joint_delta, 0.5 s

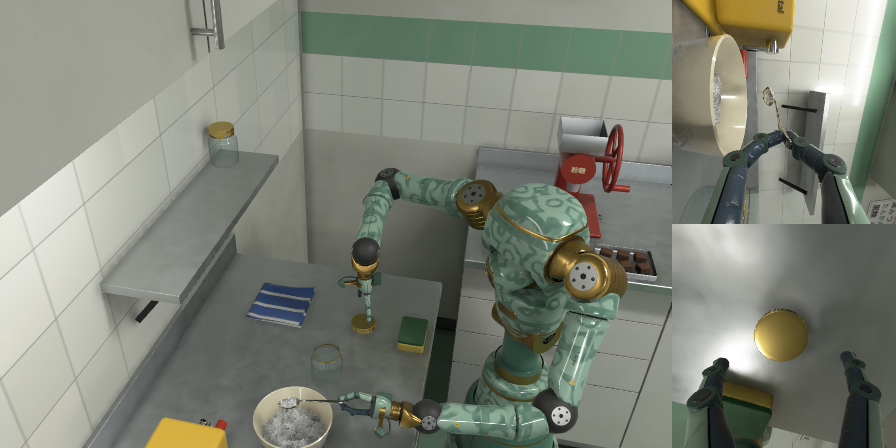R joints 58 77 -72 124 -106 80 -23, 301 -264 62, 0 0 -100, -33 -94 0, 83, tips 0 -49 96, 0 49 97. L joints 34 22 -43 81 8 7 -152, 538 18 127, 78 -61 14, -11 9 99, 0, tips 0 4 96, 0 -5 96. Torso joints 413. Camera 991 763 1118, -43 -72 -55, -86 52 -1

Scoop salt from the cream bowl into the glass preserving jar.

Ri500501500 L488489517493493525489500t500490494i500514493
